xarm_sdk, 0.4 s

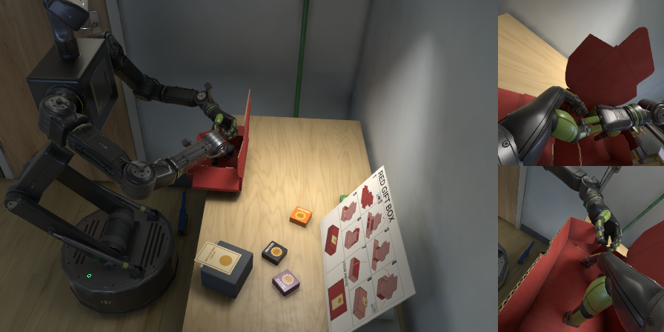R 488 -33 795, 1 3 -100, 13 99 3, 96, tips 16 -11 122, 24 106 124, 7 107 125, -10 40 66, -21 39 60. L 499 60 864, -4 -99 -13, -100 4 6, 20, tips 15 -28 125, 24 -61 126, 7 -65 126, -10 -40 66, -22 -39 59. Base. Camera 641 -1244 1888, -2 74 -67, 100 5 2
right.set_servo_cartesian([488.3, -33.3, 794.9, 178.4, 0.3, 172.5])
right.set_gripper_position(850)
right.move_thumb(16.1, -10.7, 121.7)
right.move_index(23.6, 106.0, 124.1)
right.move_middle(6.7, 106.8, 125.0)
right.move_ring(-9.9, 40.5, 66.1)
right.move_little(-21.5, 39.2, 59.6)
left.set_servo_cartesian([499.2, 60.3, 863.6, 154.3, -81.7, -66.6])
left.set_gripper_position(178)
left.move_thumb(15.3, -28.1, 124.8)
left.move_index(23.6, -61.3, 125.8)
left.move_middle(6.9, -65.2, 126.3)
left.move_ring(-9.6, -40.0, 65.7)
left.move_little(-21.7, -39.4, 59.2)
base.move(0.0, 0.0, 0.0)

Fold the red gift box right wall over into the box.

right.set_servo_cartesian([485.4, -35.9, 780.7, 180.3, -0.6, 172.3])
right.set_gripper_position(767)
right.move_thumb(18.4, -7.9, 122.2)
right.move_middle(4.7, 101.8, 128.0)
right.move_ring(-10.0, 40.3, 65.9)
right.move_little(-20.8, 39.3, 59.0)
left.set_servo_cartesian([503.5, 59.7, 858.8, 166.4, -82.1, -78.6])
left.set_gripper_position(0)
left.move_thumb(16.3, -45.9, 119.5)
left.move_index(22.1, -51.5, 122.7)
left.move_middle(5.7, -54.4, 122.0)
left.move_ring(-9.6, -40.0, 63.7)
left.move_little(-21.3, -38.8, 58.4)
base.move(0.0, 0.1, 0.0)
